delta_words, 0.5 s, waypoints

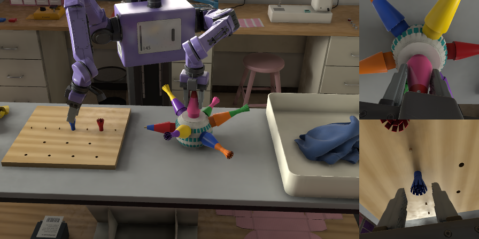R -404 855 1387, -34 94 4, -8 1 -100, 43. L 54 773 1336, 0 100 0, -97 0 23, 40. Base. Camera 940, 0 53 85, 100 0 0

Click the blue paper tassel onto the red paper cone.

R left 8 down 25 away 1 tipaway 0 L down 4 tipaway 0 close 6 B500500500
